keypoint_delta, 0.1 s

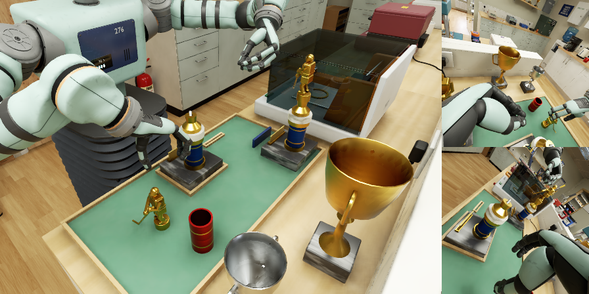R -109 332 407, 2 100 3, 87 -3 49, 53, tips 13 6 105, 18 72 105, 3 72 105. L 48 208 576, -75 48 -45, -63 -33 71, 0, tips 12 -34 104, 18 -42 105, 3 -40 105. Camera 1351, 0 60 80, 100 1 0

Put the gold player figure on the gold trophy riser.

R489512472499498484497501505t500499500i500501500m500500500 L500500500t500496499i500503499m500501500
